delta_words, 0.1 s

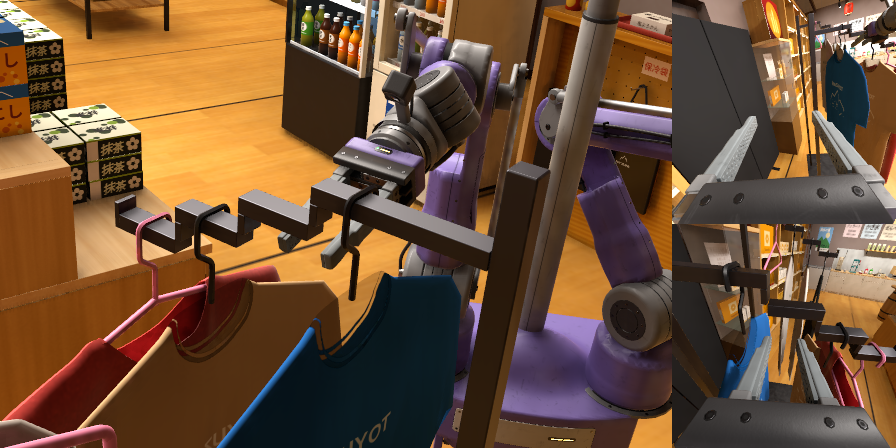R 8 377 685, -53 29 -80, -83 1 55, 36. L 546 452 868, -54 7 -84, -84 8 54, 80. Camera 1797, 4 46 89, 100 -8 0

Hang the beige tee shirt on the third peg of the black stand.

R left 33 down 22 away 22 tipaway 0 L near 1
